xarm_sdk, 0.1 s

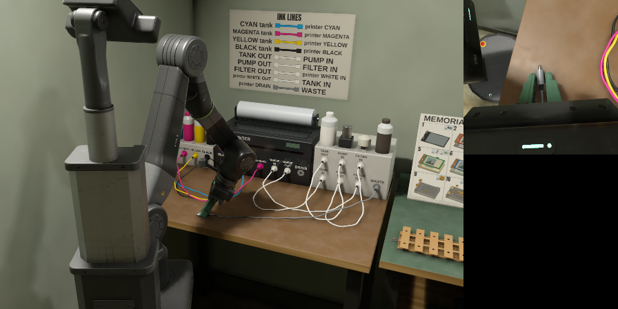R 343 -158 17, 4 50 -87, 100 -9 0, 15. Camera -968 -224 737, 93 -1 -37, -1 -100 0
arm.set_servo_cartesian([342.6, -158.3, 17.2, -179.8, -30.0, 85.0])
arm.set_gripper_position(118)

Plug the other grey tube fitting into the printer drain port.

arm.set_servo_cartesian([342.2, -158.2, 17.4, -179.8, -29.9, 84.9])
arm.set_gripper_position(2)
